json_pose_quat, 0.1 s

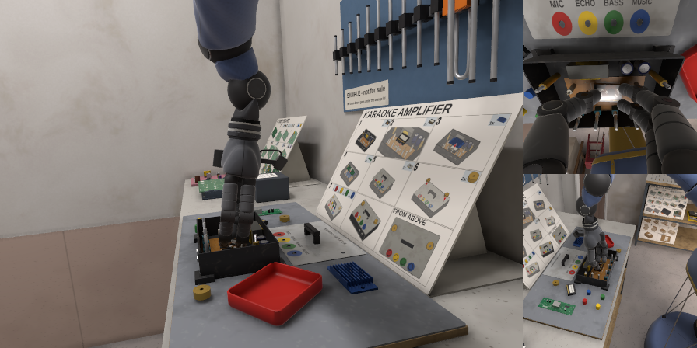R 625 -70 52, -19 5 -98, -35 -94 2, 28, tips 0 -26 177, 15 24 178, -15 24 178. Base. Camera 419 -614 252, 45 88 -16, 88 -46 -7
{"arm": {"position": [0.625, -0.070, 0.052], "rotation": [0.006, -0.979, 0.178, 0.100], "gripper": 0.028, "thumb": [0.000, -0.026, 0.177], "index": [0.015, 0.024, 0.178], "middle": [-0.015, 0.024, 0.178]}, "base": [0.000, 0.000, 0.000]}

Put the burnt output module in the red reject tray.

{"arm": {"position": [0.624, -0.070, 0.054], "rotation": [0.006, -0.979, 0.178, 0.096], "gripper": 0.013, "thumb": [0.000, -0.005, 0.169], "index": [0.015, 0.007, 0.172], "middle": [-0.015, 0.007, 0.172]}}
